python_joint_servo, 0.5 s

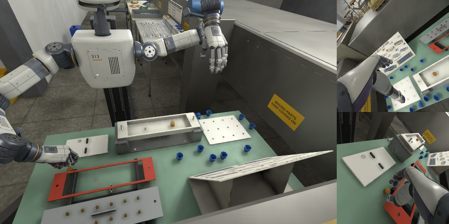R joints 69 46 -72 84 111 -82 -77, 527 -196 55, 0 -1 -100, -34 94 -1, 30, tips 15 25 124, 24 69 125, 6 70 126, -10 40 66, -21 39 60. L joints 21 103 20 111 103 -89 25, 401 422 401, 0 0 -100, -100 0 0, 96, tips 15 12 123, 21 -106 124, 4 -106 125, -13 -107 122, -28 -104 102. Torso joints 633. Base. Camera 990 97 690, -73 21 -65, 24 97 5
right.servo_j([1.202, 0.806, -1.252, 1.469, 1.936, -1.429, -1.342])
right.gripper.move(0.030)
right.move_thumb(0.015, 0.025, 0.124)
right.move_index(0.024, 0.069, 0.125)
right.move_middle(0.006, 0.070, 0.126)
right.move_ring(-0.010, 0.040, 0.066)
right.move_little(-0.021, 0.039, 0.060)
left.servo_j([0.373, 1.804, 0.342, 1.937, 1.803, -1.548, 0.434])
left.gripper.move(0.096)
left.move_thumb(0.015, 0.012, 0.123)
left.move_index(0.021, -0.106, 0.124)
left.move_middle(0.004, -0.106, 0.125)
left.move_ring(-0.013, -0.107, 0.122)
left.move_little(-0.028, -0.104, 0.102)
torso.move(0.633)
base.move(0.000, 0.000, 0.000)

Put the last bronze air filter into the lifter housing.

right.servo_j([1.151, 0.772, -1.256, 1.408, 1.911, -1.394, -1.401])
right.move_thumb(0.014, 0.025, 0.124)
right.move_index(0.024, 0.070, 0.126)
left.servo_j([0.371, 1.804, 0.342, 1.937, 1.803, -1.546, 0.434])
